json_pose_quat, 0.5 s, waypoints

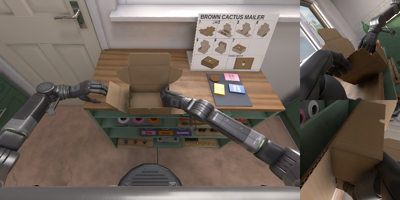R 491 -94 822, 86 0 -52, 0 100 0, 0, tips 15 41 124, 21 52 124, 4 52 124, -12 52 122, -27 50 109. L 449 230 855, 11 -69 -72, -11 71 -70, 59, tips 15 -10 124, 21 -84 125, 4 -84 125, -13 -84 122, -28 -87 109. Base. Head 0 55. Camera 73 1 1400, 56 0 -83, 0 -100 0
{"right": {"position": [0.491, -0.094, 0.822], "rotation": [0.491, -0.001, 0.871, 0.002], "gripper": 0.000, "thumb": [0.015, 0.041, 0.124], "index": [0.021, 0.052, 0.124], "middle": [0.004, 0.052, 0.124], "ring": [-0.012, 0.052, 0.122], "little": [-0.027, 0.050, 0.109]}, "left": {"position": [0.449, 0.230, 0.855], "rotation": [0.028, -0.074, 0.924, -0.375], "gripper": 0.059, "thumb": [0.015, -0.010, 0.124], "index": [0.021, -0.084, 0.125], "middle": [0.004, -0.084, 0.125], "ring": [-0.013, -0.084, 0.122], "little": [-0.028, -0.087, 0.109]}, "base": [0.000, 0.000, 0.000], "head": [-0.001, 0.960]}

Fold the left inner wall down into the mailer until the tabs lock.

{"right": {"position": [0.491, -0.094, 0.818], "rotation": [0.492, 0.000, 0.870, 0.000], "thumb": [0.021, 0.078, 0.101], "index": [0.019, 0.027, 0.110], "middle": [0.005, 0.043, 0.119], "ring": [-0.011, 0.049, 0.120]}, "left": {"position": [0.453, 0.174, 0.896], "rotation": [0.007, -0.018, 0.959, -0.281], "gripper": 0.060, "index": [0.021, -0.083, 0.125], "ring": [-0.013, -0.085, 0.122], "little": [-0.027, -0.087, 0.109]}}
